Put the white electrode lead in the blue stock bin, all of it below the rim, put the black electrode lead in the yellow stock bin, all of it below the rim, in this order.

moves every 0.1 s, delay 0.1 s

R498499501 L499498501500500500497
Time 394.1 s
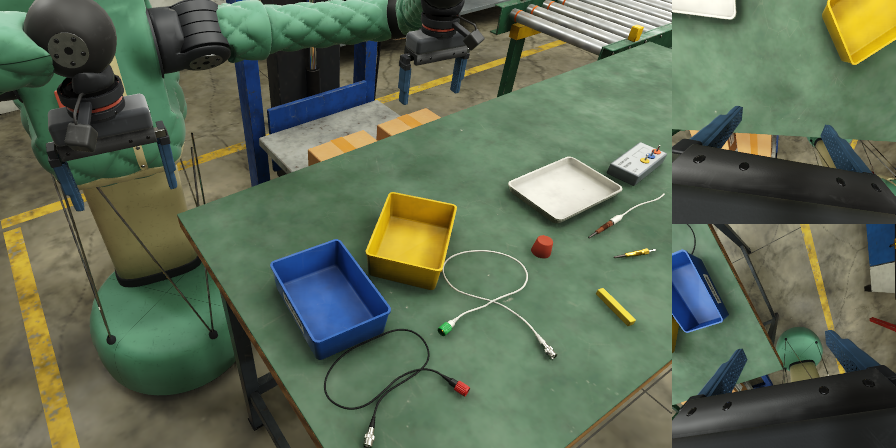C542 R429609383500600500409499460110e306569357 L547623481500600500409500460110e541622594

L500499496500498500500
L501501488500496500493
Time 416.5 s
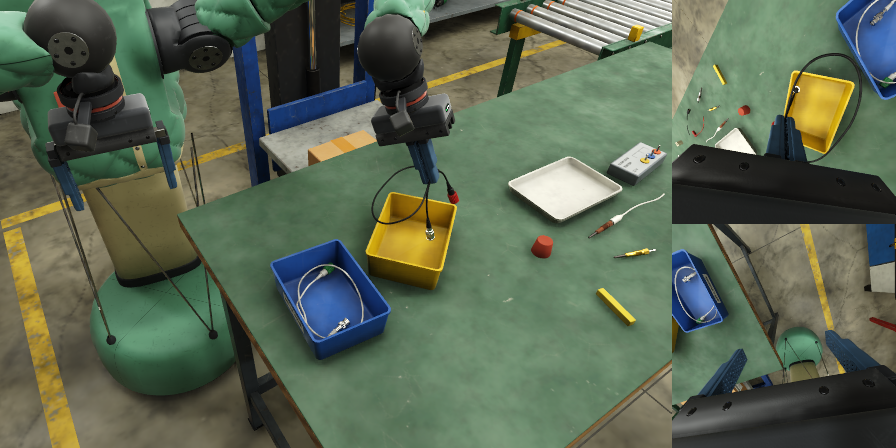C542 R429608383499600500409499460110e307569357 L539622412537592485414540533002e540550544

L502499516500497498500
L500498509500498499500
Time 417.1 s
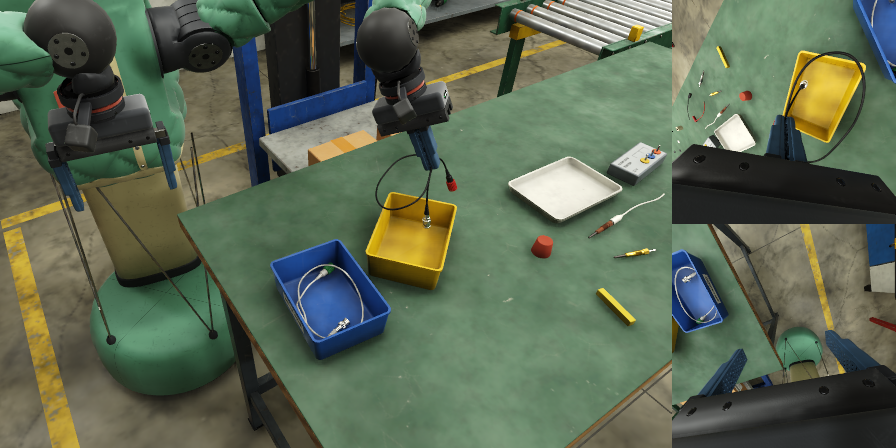C542 R429609383499600500409499459110e307569357 L540623420540591487414542528002e541553550

hold
hold
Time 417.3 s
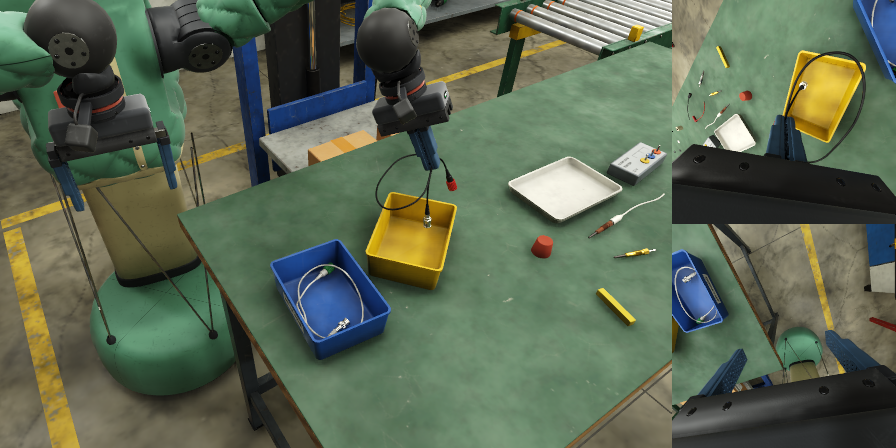C542 R429609383499600500409499459110e307569357 L541623420540591487414542528002e541553551

hold
hold
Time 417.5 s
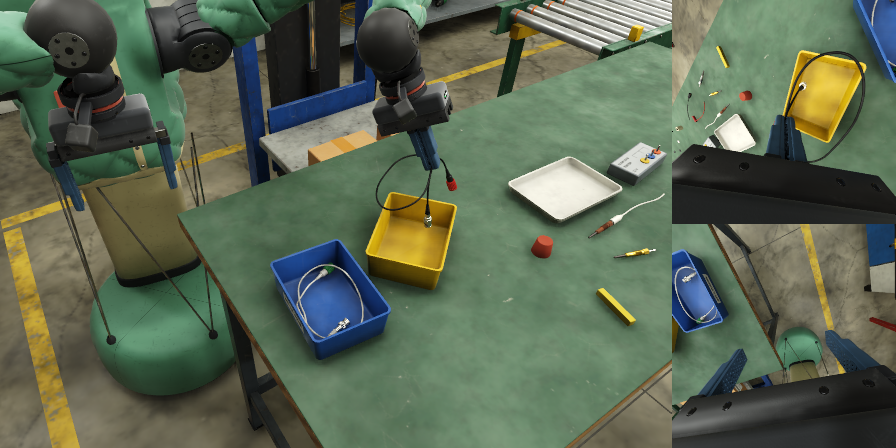C542 R429609383499600500409499459110e307569357 L541623420540591487414542528002e541553551

L493505502500500501500
L486513503501500503500
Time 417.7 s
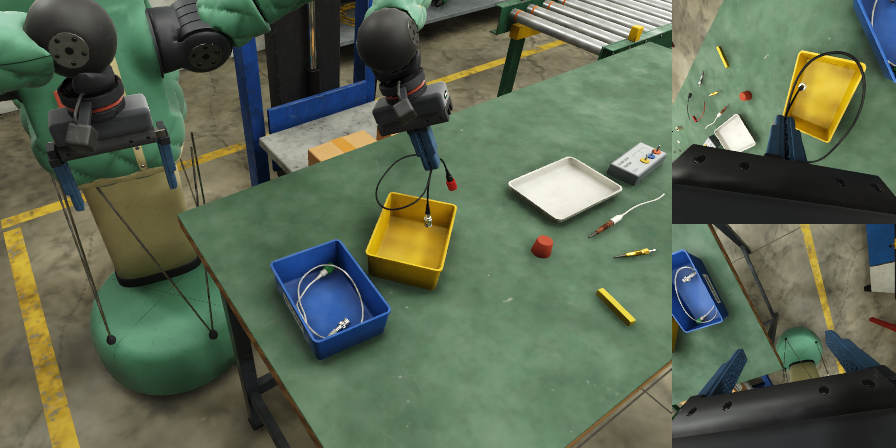C542 R429609383499600500409499459110e307569357 L541623420540591487414542528002e541553550

L478522504502500505500
L474526505502500507500
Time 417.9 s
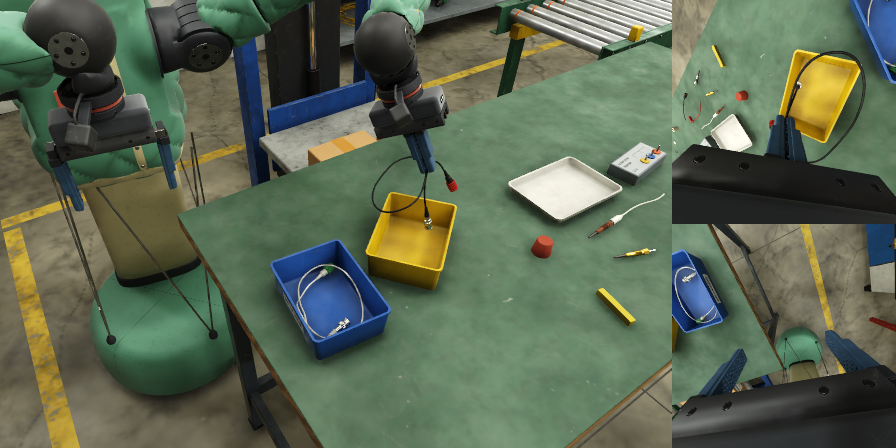C542 R429609383499600500409499460110e307569357 L538626420538592487413540528002e541554550

L475531505502500507500
L479532505502500507500
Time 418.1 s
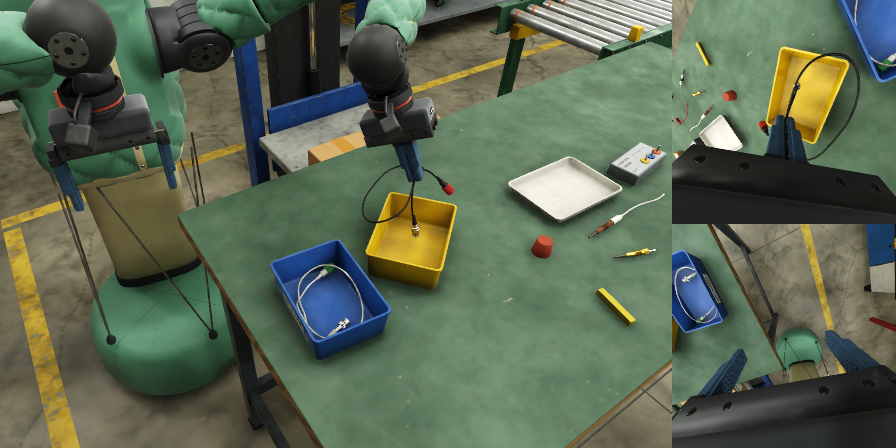C542 R429609383499600500409499460110e307569357 L533631421534593489411536529002e542554548

L487530503502500506500e506511486
L494528502502500506500
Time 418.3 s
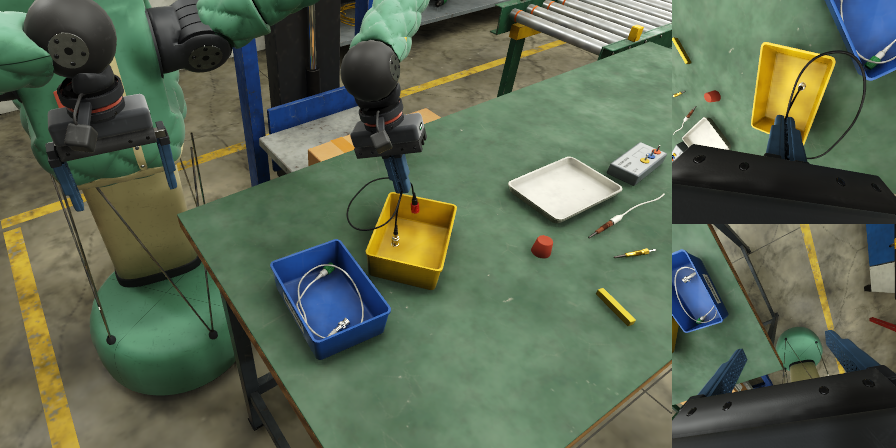C542 R429609383499600500409499460110e307569357 L529638422530595490410531529002e543556547

L498527501502500506500
L500526501501500505500
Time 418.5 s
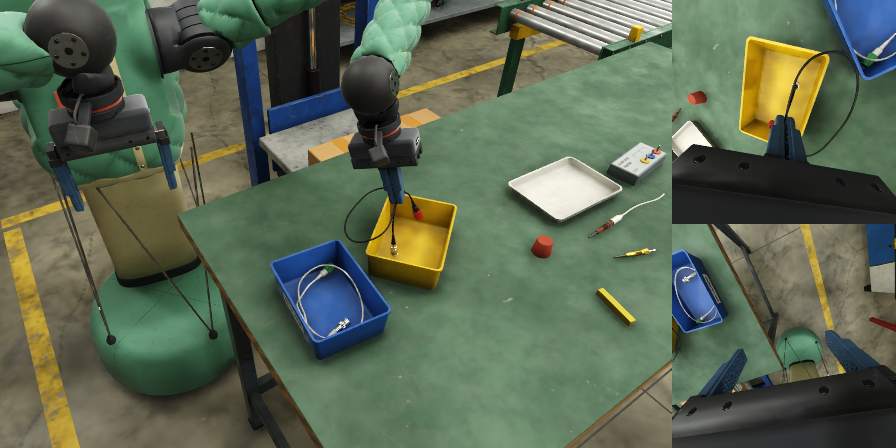C542 R429609383499600500409499460110e307569357 L528644422526596492408527530002e544559545

L508520499501500503500
L517514498501500502500
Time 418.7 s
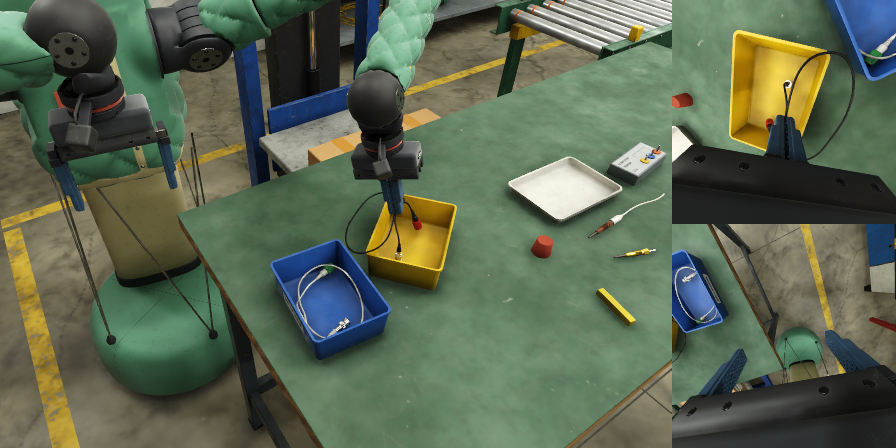C542 R429609383499600500409499460110e307569357 L528650422522597493407523530002e545561544

L500496501501500499500
hold
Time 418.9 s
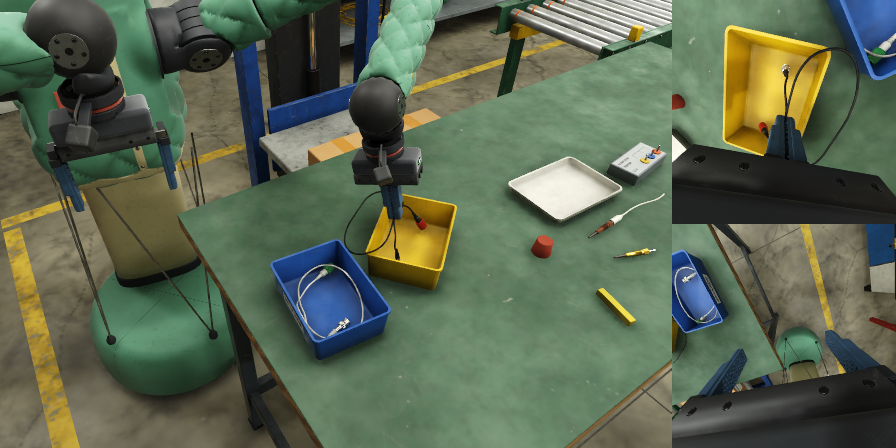C542 R429609383499600500409499460110e307569357 L528651423521597492407523530002e545562545

hold
hold
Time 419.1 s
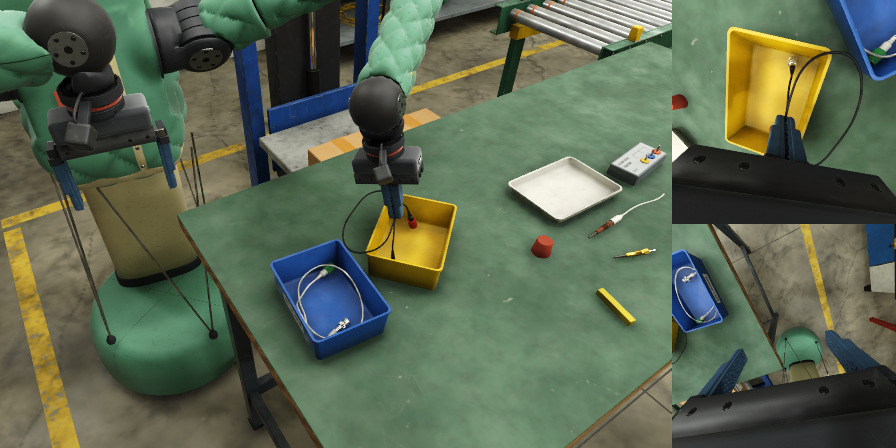C542 R429608383499600500409499460110e306569357 L528652422521597493407522531002e545561544

hold
hold
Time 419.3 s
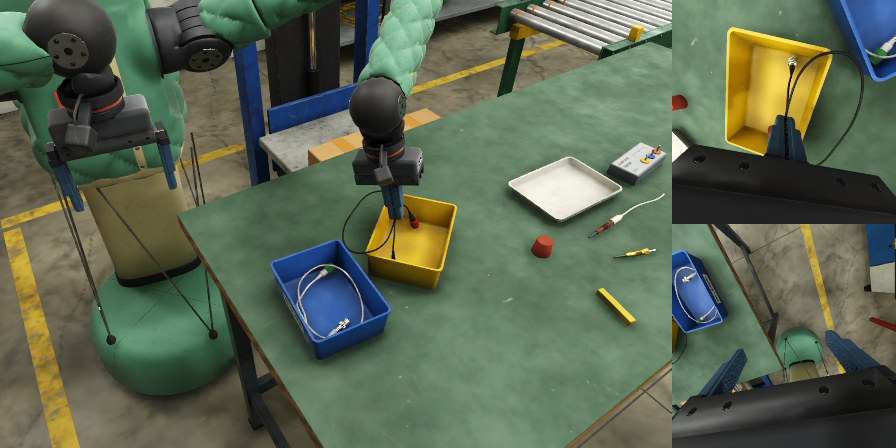C542 R429609383499600500409499460110e307569357 L528652422521597493407522531002e545561544

hold
hold
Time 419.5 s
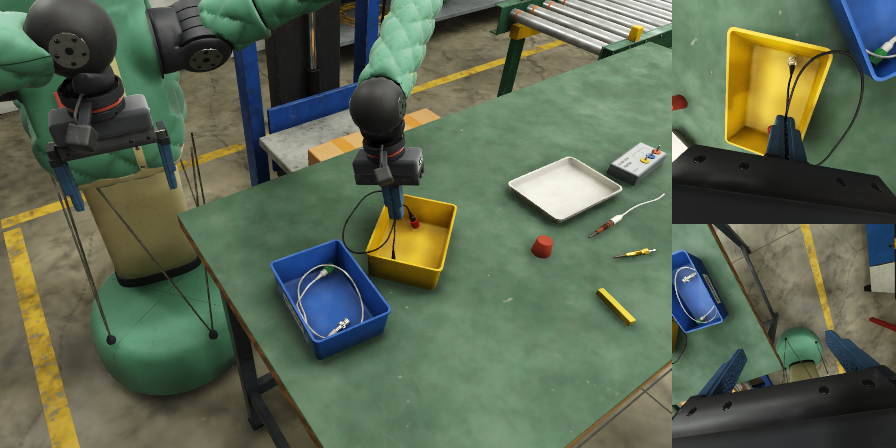C542 R429609383499600500409499460110e307569357 L528652422521597493407522530002e545561544

hold
L506502499500500501500
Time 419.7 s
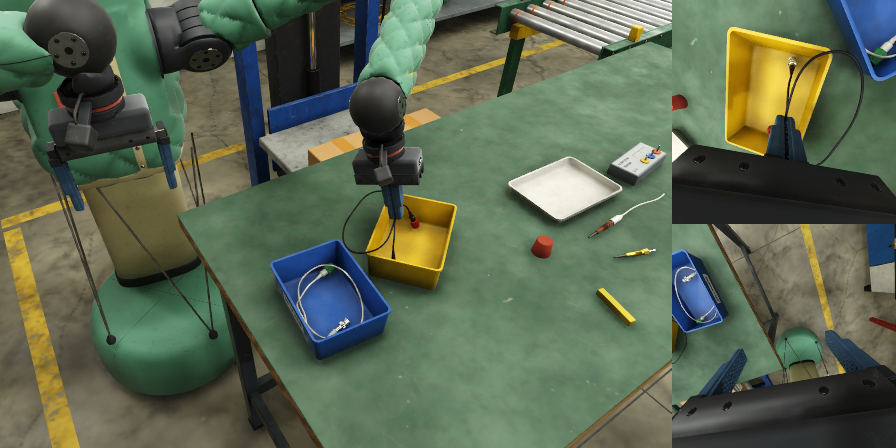C542 R429609383499600500409499459110e307569357 L528652422521597493407522531002e545561544

L513506498
L520508498500499501500
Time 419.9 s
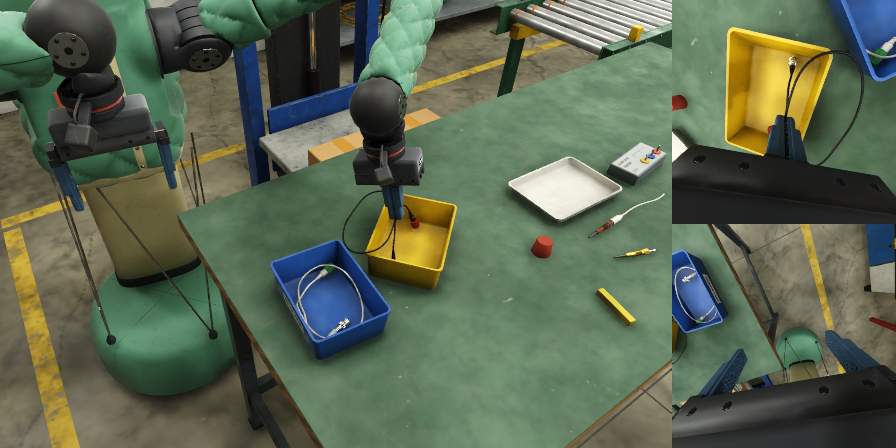C542 R429609383499600500409499460110e307569357 L529652422521598493407522530002e545561544

L524506497
L527505496
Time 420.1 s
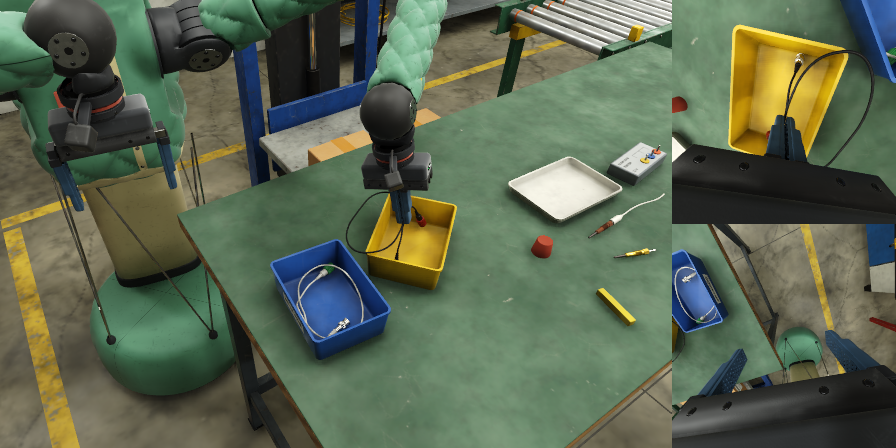C542 R429609383499600500409499460110e307569357 L533654421520598493407521530002e546563544

L526505496500500500500
L520510497
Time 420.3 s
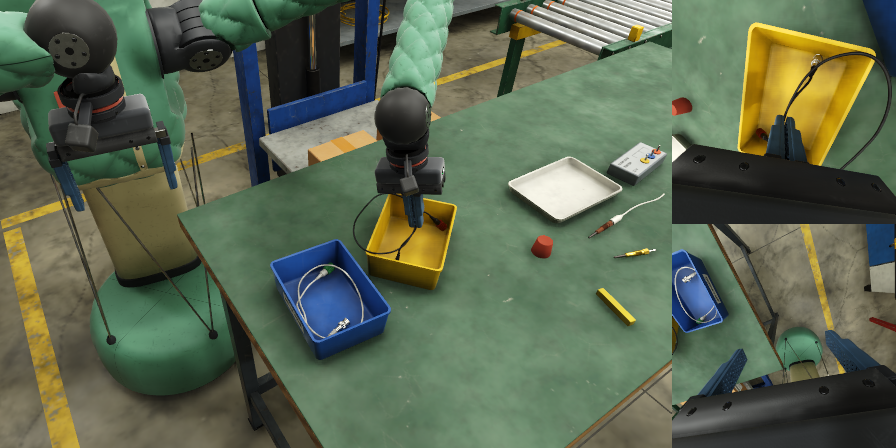C542 R429609383499600500409499460110e307569357 L539656420520598493407521530002e546564544

L513515497
L507517497
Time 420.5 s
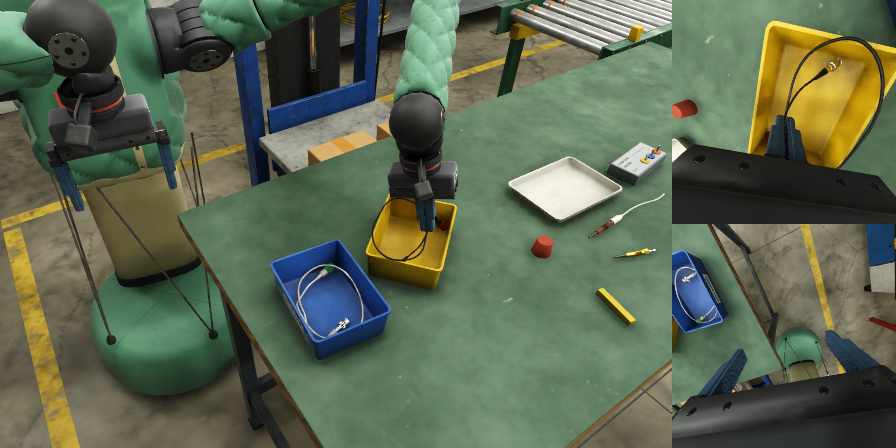C542 R429609383499600500409499460110e306569357 L543658420519598493407520530002e547565544

L503518498
L500517498
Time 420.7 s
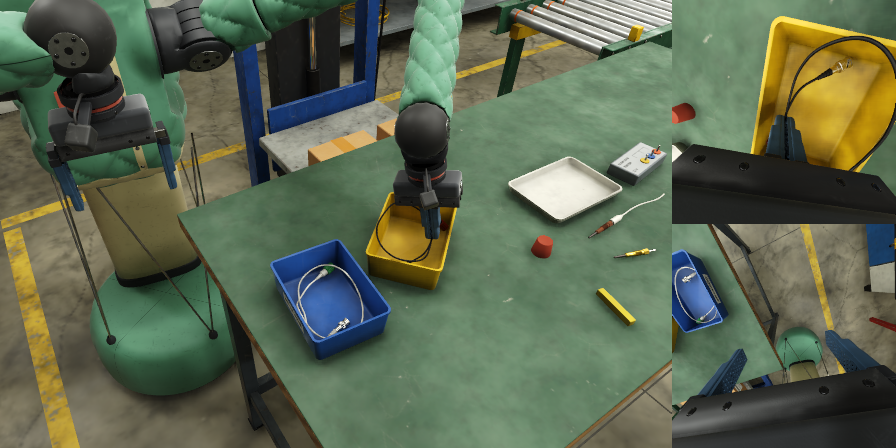C542 R429609383499600500409499460110e306569357 L546662419519598493407521530002e547566542

L500514498
L500508499
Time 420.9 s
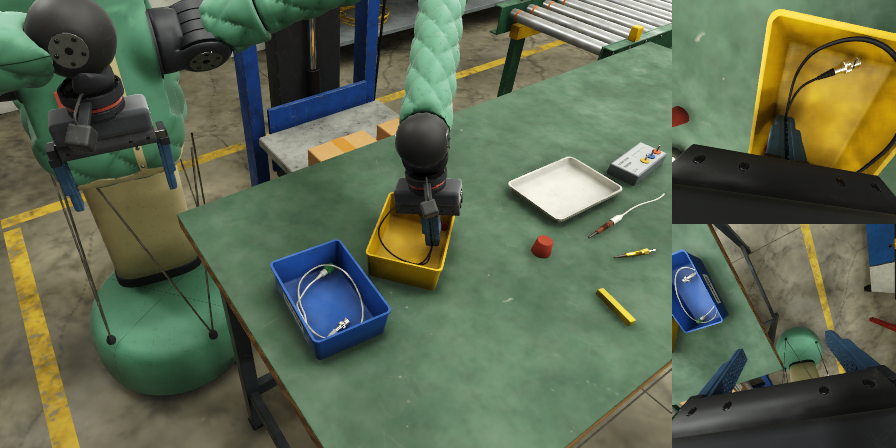C542 R429609383499600500409499460110e307569357 L546666418519598493407521530002e547567540

hold
hold
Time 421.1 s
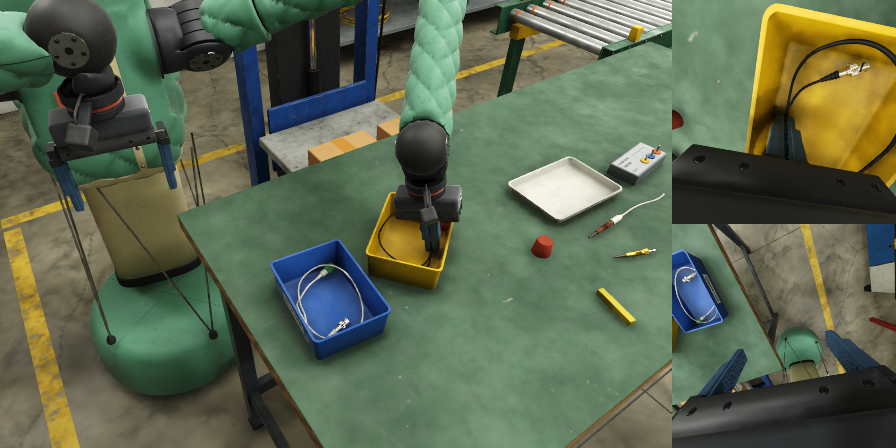C542 R429609383499600500409499459110e307569357 L546668418520598493407521530002e548567539

hold
hold
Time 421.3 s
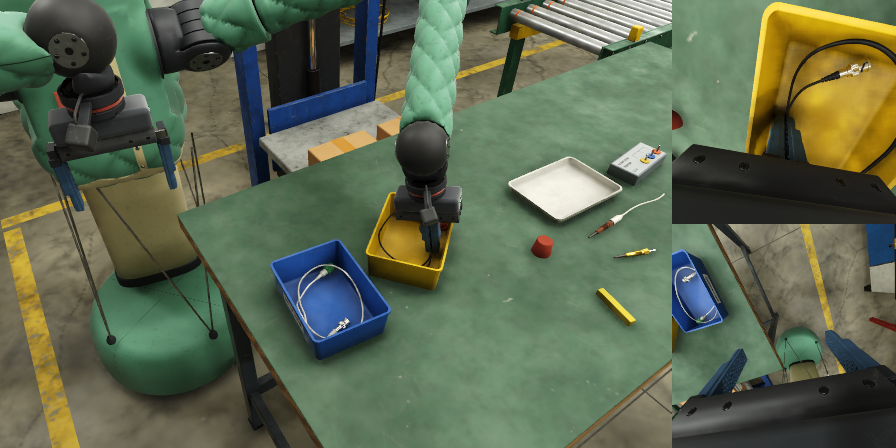C542 R429609383499600500409499459110e307569357 L546669418520598493407521530002e548567539

hold
hold
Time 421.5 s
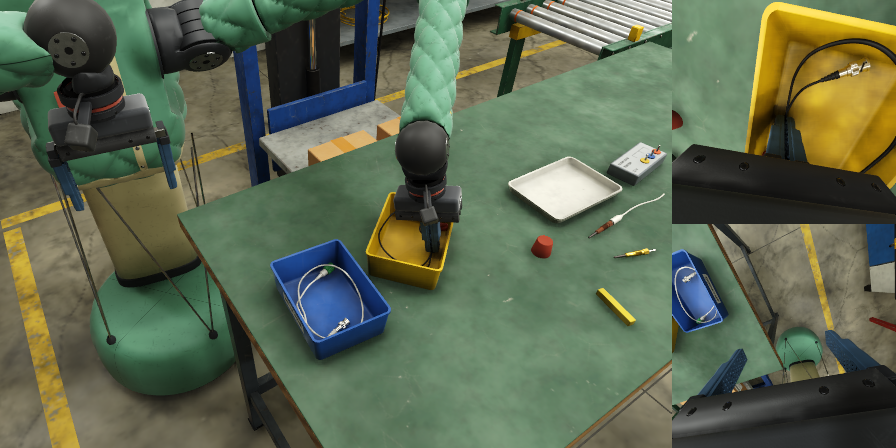C542 R429609383499600500409499460110e306569357 L546668418520598493407521530002e548567539

hold
hold
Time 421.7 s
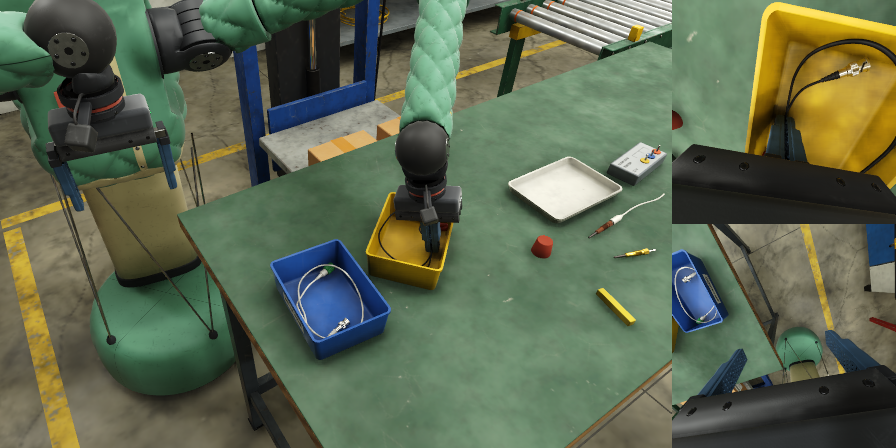C542 R429609383499600500409499460110e306569357 L546669418520598493407521530002e548567539

hold
hold
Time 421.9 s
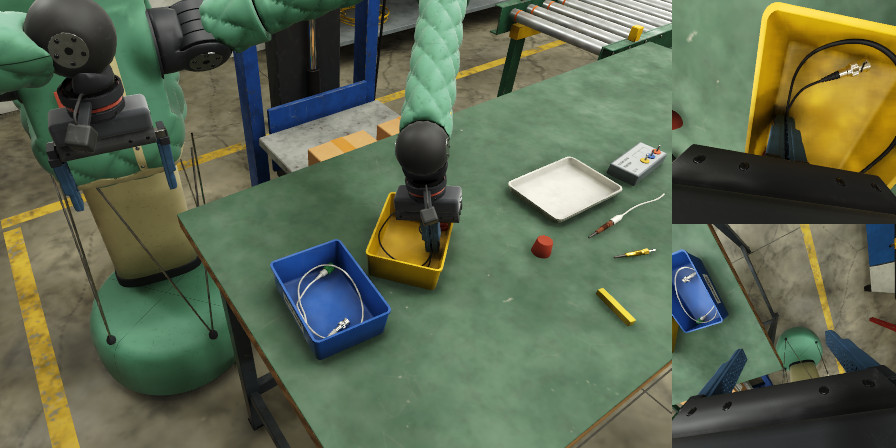C542 R429609383499600500409499460110e306569357 L546669418520598493407521530002e548567539

hold
hold
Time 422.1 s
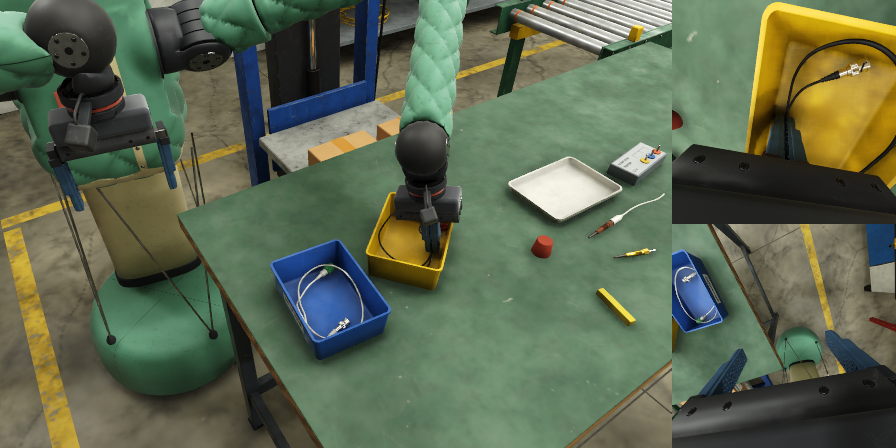C542 R429609383499600500409499460110e306569357 L546668418520598493407521530002e548567539

hold
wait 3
L499498501500500500510
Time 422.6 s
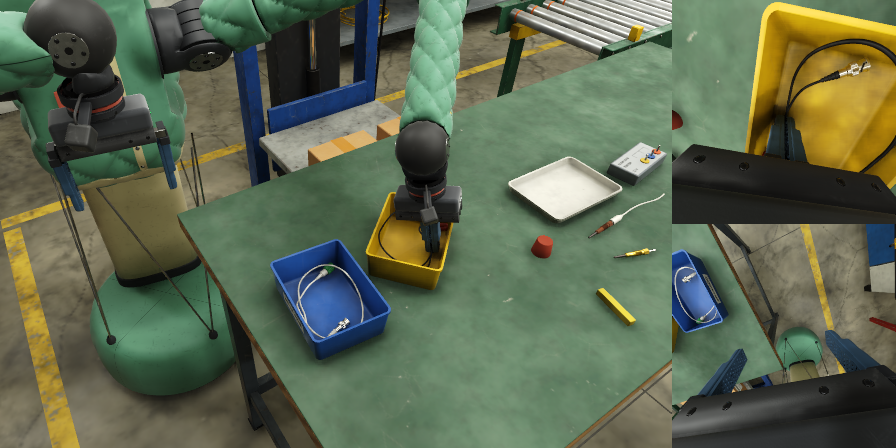C542 R429609383499600500409499460110e306569357 L546668418520598493407521530002e548567539

hold
hold
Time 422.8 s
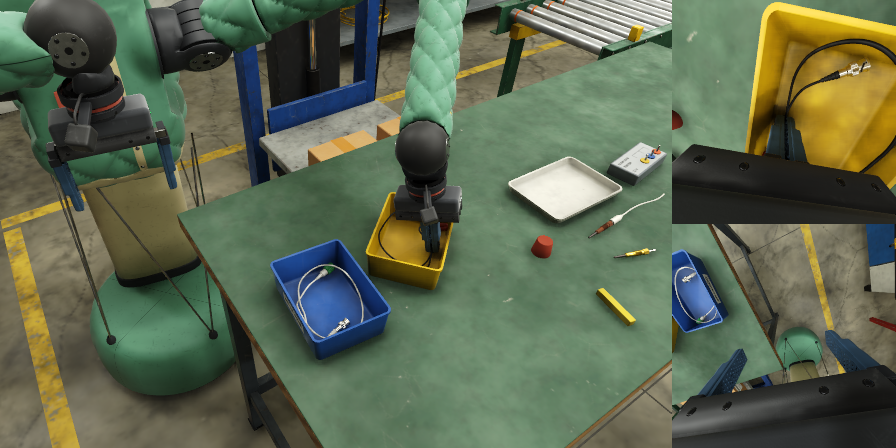C542 R429609383499600500409499460110e306569357 L546669418519598493407521530002e548567539

hold
L498497501
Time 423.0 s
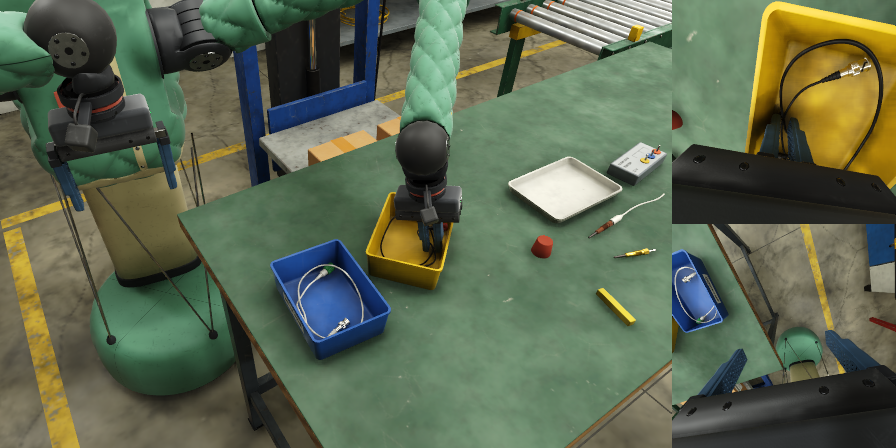C542 R429609383499600500409499460110e306569357 L546669418519598493407521530012e548567539

L498491501500500501500
L497483501501500502500e500500497
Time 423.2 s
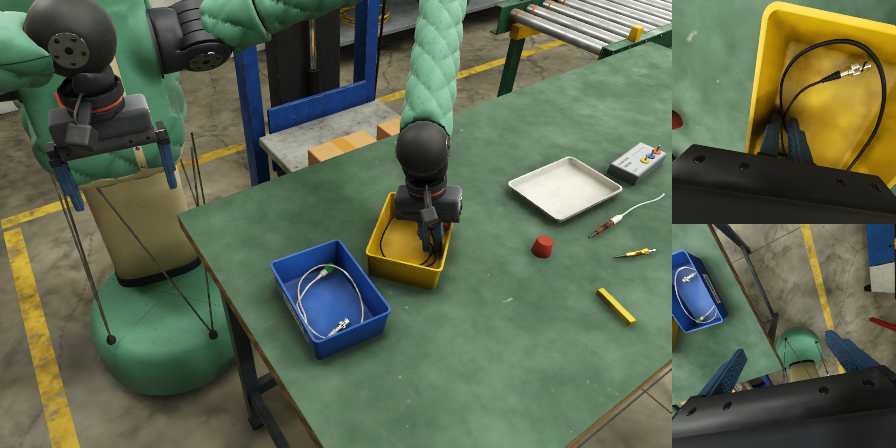C542 R429609383499600500409499460110e306569357 L546668418519598493407521530012e548567539

L497473501501500503500
L496465502502500504513
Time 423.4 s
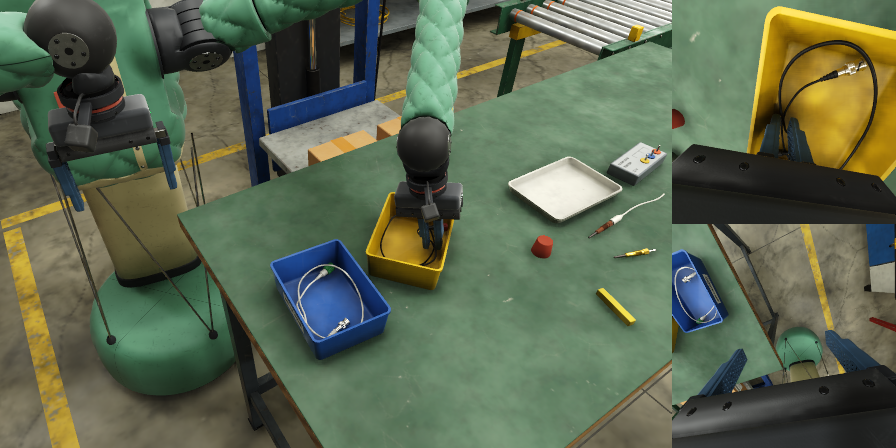C542 R429609383499600500409499460110e306569357 L546666418518598494407519530012e548567540

L496457502502500505500
L495453502502500506533
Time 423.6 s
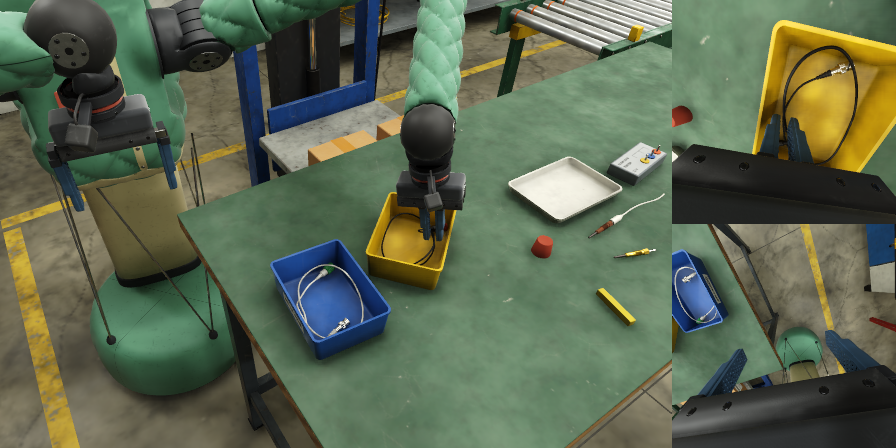C542 R429609383499600500409499460110e306569357 L545659418515599495406516530018e547566542

L494450502502500507500
L495449502502500507525
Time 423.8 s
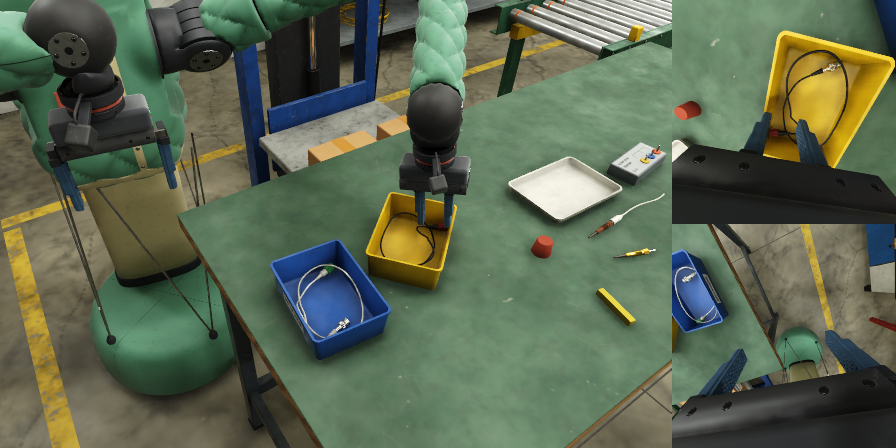C542 R429609383499600500409499460110e306569357 L545650418511599496405512530046e546564544

L495454502502500506500
L496459501502500505509e497491494
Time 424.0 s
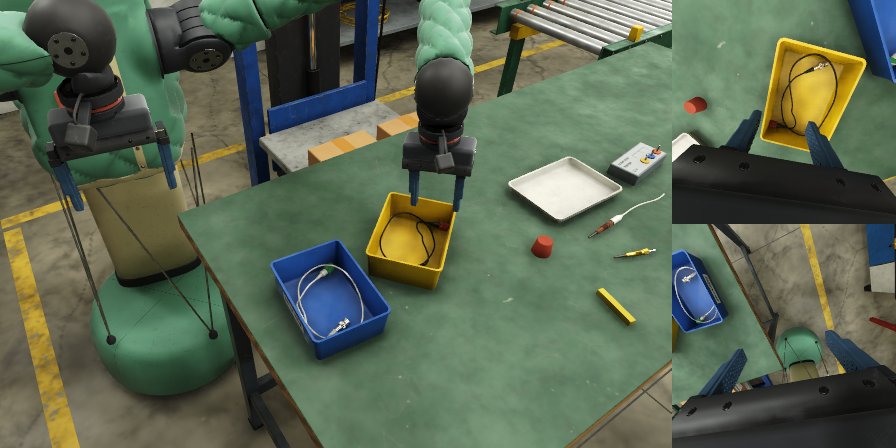C542 R429609383499600500409499460110e306569357 L544640419506600497405507530071e545562545

L497470501502500504500
L498480501
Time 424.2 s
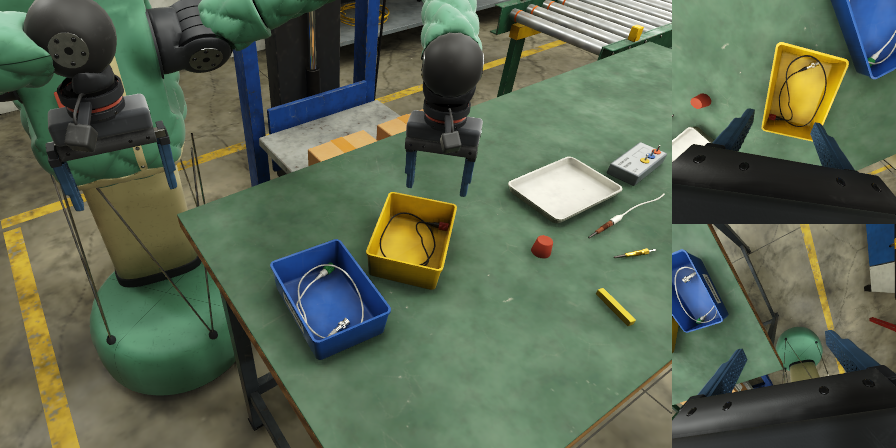C542 R429609383499600500409499460110e306569357 L543632419502600498405503531080e544560546

L498489502501500501500
hold
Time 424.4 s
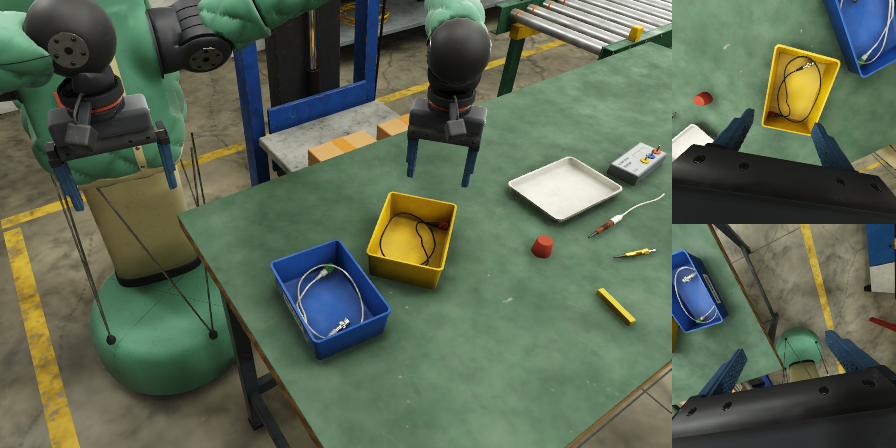C542 R429609383499600500409499460110e307569357 L543628419500600499405501530080e544559546

hold
hold
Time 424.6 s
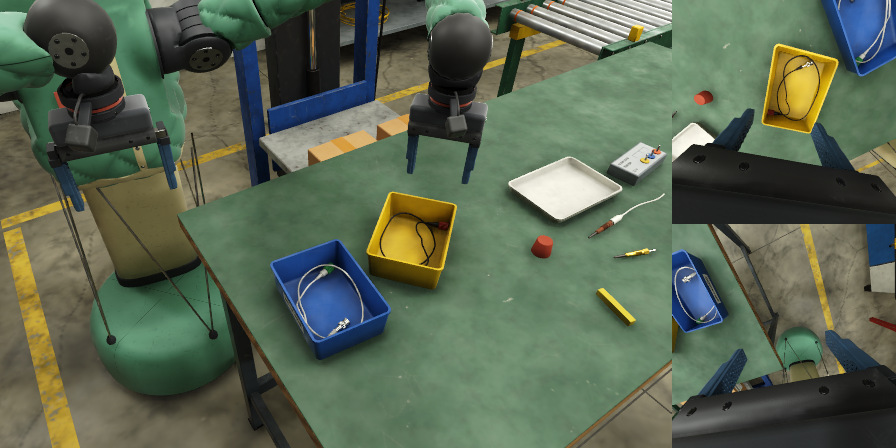C542 R429609383499600500409499459110e307569357 L543627419500600500405500531080e544559546

hold
hold
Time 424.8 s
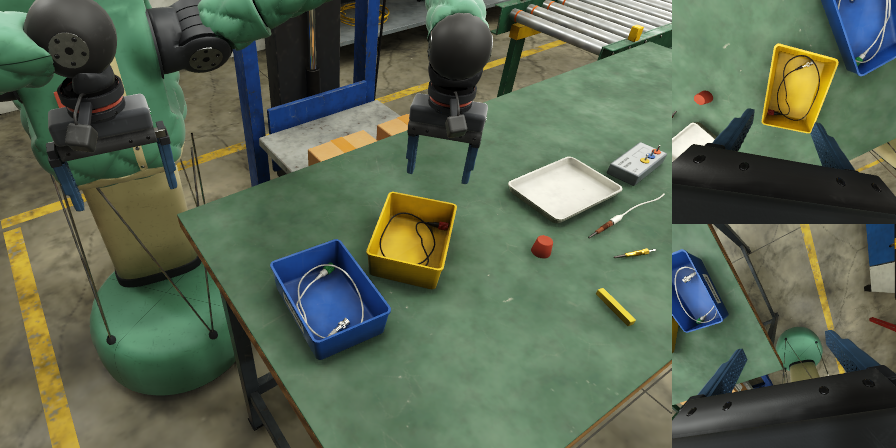C542 R429609383499600500409499459110e307569357 L543627419500600500405500531080e544559546

hold
hold
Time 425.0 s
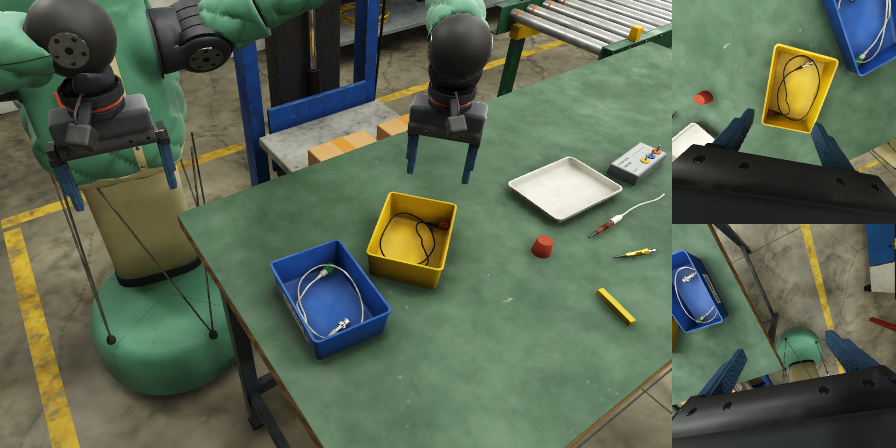C542 R429609383499600500409499459110e307569357 L543627419500600500405500531080e544559546

hold
hold
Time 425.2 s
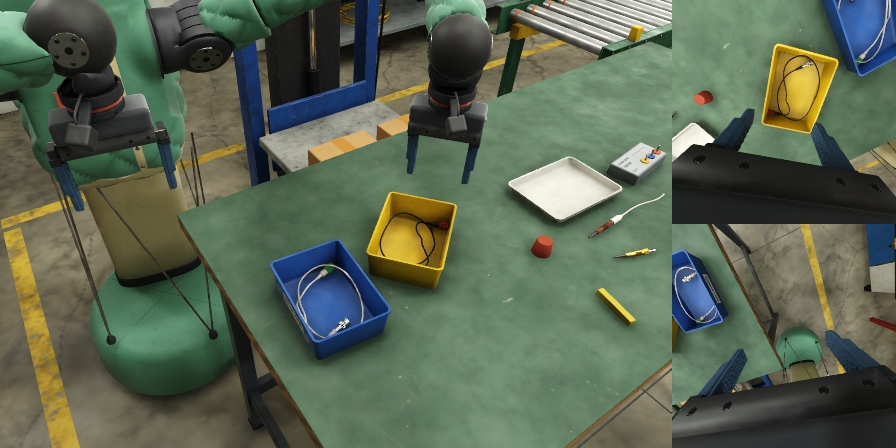C542 R429609383499600500409499459110e306569357 L543627419500600500405500531080e544559546

hold
hold
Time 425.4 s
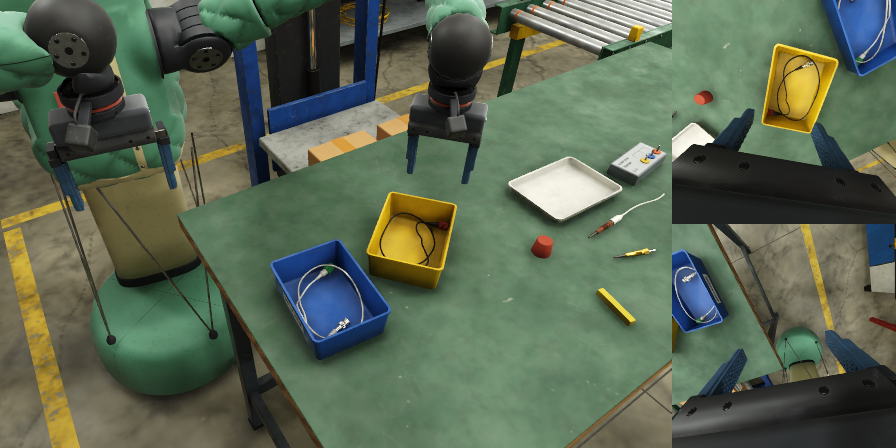C542 R429609383499600500409499460110e306569357 L543627419500600500405500531080e544559546

hold
hold
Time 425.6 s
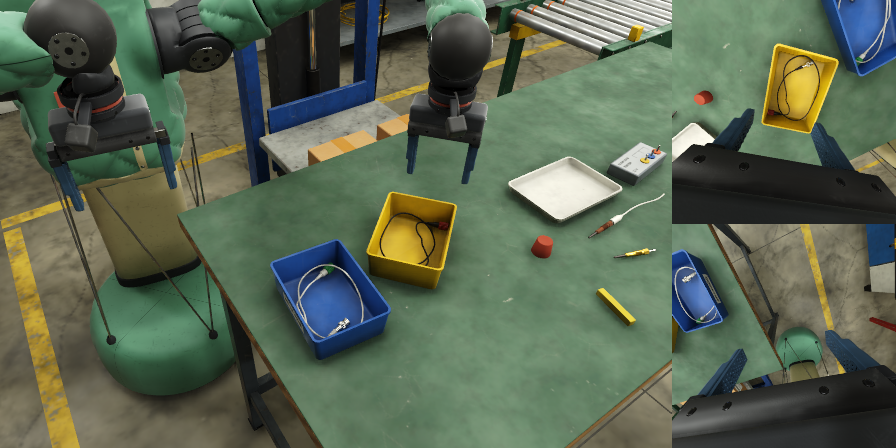C542 R429609383499600500409499460110e306569357 L543627419500600500405500531080e544559546

done
